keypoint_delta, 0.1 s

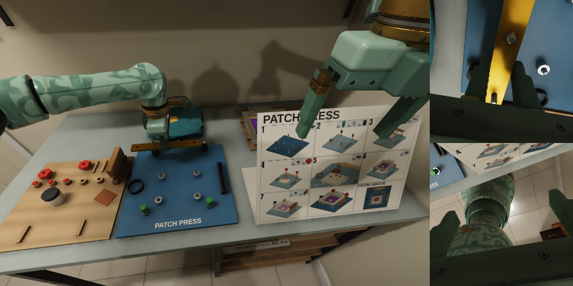R 192 165 196, 1 100 0, 100 -1 -1, 110. L -156 393 389, -1 100 0, 12 0 -99, 26. Base. Camera 490, 0 71 71, 100 0 0

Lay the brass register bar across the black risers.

R500500500 L504501503498499510500499492 B500500500
